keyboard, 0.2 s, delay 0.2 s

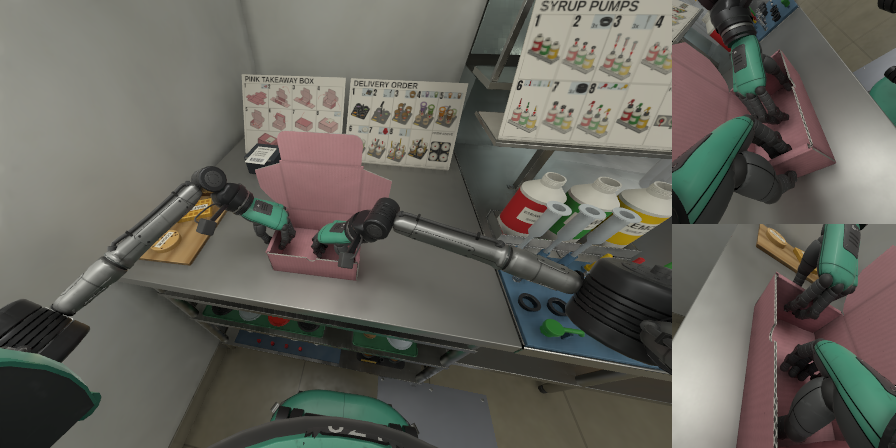R -14 492 336, 0 100 1, -85 -1 52, 60, tips 15 9 124, 21 84 125, 4 83 125, -12 85 122, -28 87 110. L -154 461 363, -2 100 4, -100 -2 -3, 6, tips 15 -34 124, 24 -54 125, 6 -57 124, -10 -43 54, -22 -42 50. Base. Head 7 42. Camera 509, -1 73 68, 100 1 0

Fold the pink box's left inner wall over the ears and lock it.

R> x2 L> d1 r5 z4 thumb 0 3 0 index 0 -4 0 middle 0 -3 0
